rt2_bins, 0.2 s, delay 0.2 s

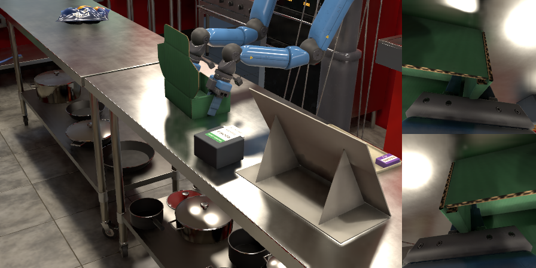R 606 -146 992, 39 -4 -92, 8 100 0, 13. L 619 92 993, 41 -4 -91, 8 100 0, 33. Base. Camera 1585 1642 1801, -46 -77 -44, -86 52 0

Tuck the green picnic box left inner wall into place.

0 128 128 147 128 128 128 162 128 128 161 128 128 128 166 128 128 128
